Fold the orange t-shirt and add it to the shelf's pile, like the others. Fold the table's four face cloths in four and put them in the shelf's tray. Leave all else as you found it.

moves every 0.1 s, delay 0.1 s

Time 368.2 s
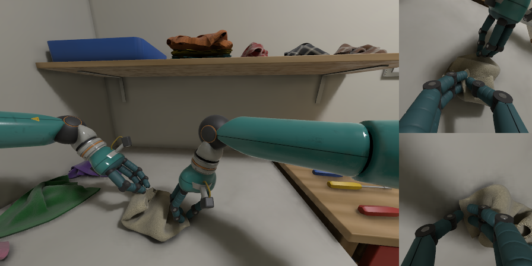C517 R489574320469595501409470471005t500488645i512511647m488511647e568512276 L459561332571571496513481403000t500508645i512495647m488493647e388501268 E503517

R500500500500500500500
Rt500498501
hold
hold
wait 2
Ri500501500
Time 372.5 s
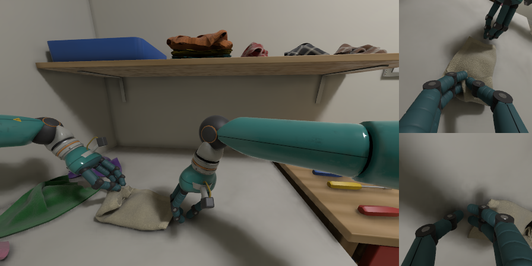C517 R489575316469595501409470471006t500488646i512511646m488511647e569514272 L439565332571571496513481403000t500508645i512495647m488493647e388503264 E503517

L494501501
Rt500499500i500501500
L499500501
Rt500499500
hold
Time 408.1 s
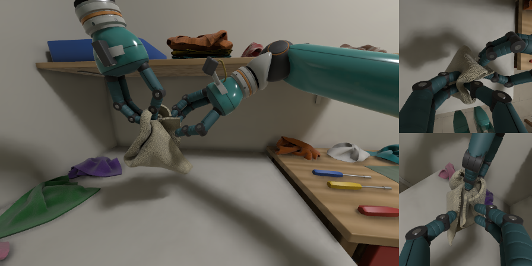C517 R487517322415553500471453584030t500476645i512523647m488523647e588505271 L475511319528594521595476482001t500504643i512485645m488486645e393470275 E503517

R500500501
R500501501501500500500
R500500500
hold
hold
hold
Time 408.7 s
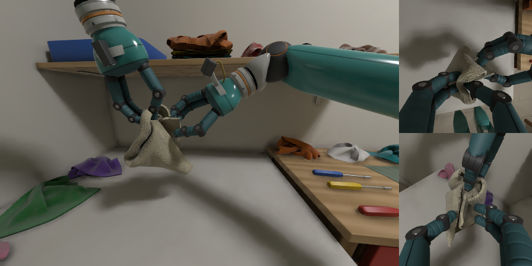C517 R487517322415553500471453583030t500476645i512523647m488523647e588505271 L475511319528594521595476482001t500504643i512485645m488486645e393470275 E503517

Rt500504500i500495500m500495500
Rt500505500
Rt500505500i500495500m500494500
Rt500505500i500494500m500494500
Rt500505500i500495500m500494500
Rt500505500i500494500m500494500
Rt500505500i500494500m500494500
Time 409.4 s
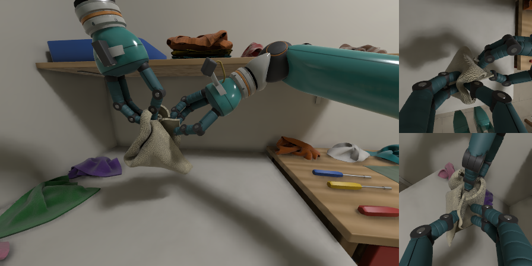C517 R487517322415553500471453583014t500484645i512515647m488515647e588505271 L475511319528594521595476482001t500504643i512485645m488486645e393470275 E503517

Rt500505500i500494500m500494500
Rt500505500i500494500m500494500
Rt500505500i500494500m500494500
Rt500505500i500494500m500494500
Rt500505500i500494499m500494499
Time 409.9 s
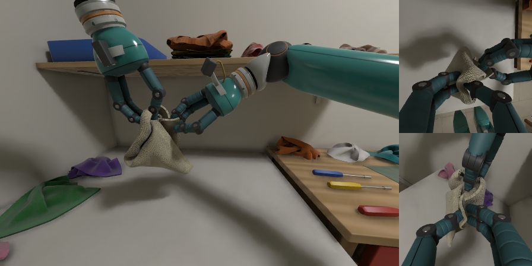C517 R487517322415553500471453583000t500490646i512507647m488507647e588505271 L475511319528594521595476482001t500504643i512485645m488486645e393470275 E503517

Rt500506499i500493499m500494499
Rt500503499i500496499m500496499
Rt500515492i500486494m500487494
Rt500528483i500477487m500477487
Rt500535476i500471482m500471482
hold
Rm500474484
hold
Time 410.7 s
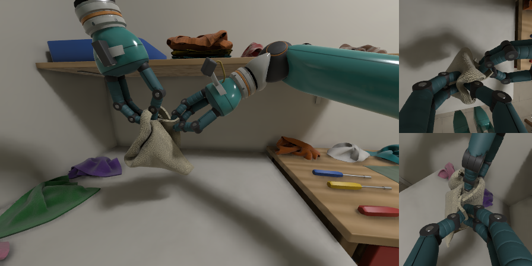C517 R487517322415553500471453583000t500494645i512504647m488502646e588505271 L475511319528594521595476482001t500504643i512485645m488486645e393470275 E503517

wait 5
Lt500474482i500520490m500523489
Lt500489492i500509496m500511495
Lt500514500i500492500m500492500
Lt500529502i500483502m500482501
Lt500530502i500480502m500479501
Li500486501
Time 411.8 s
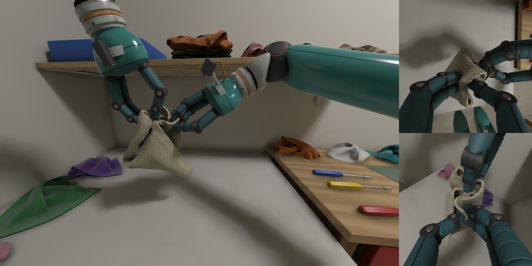C517 R487517322415553500471453583000t500494645i512504647m488502646e588505271 L475511319528594521595476482028t500521645i512476646m488476646e393470275 E503517

Lt500508500i500494500m500494500
Lt500501500i500499500
R500500500
hold
hold
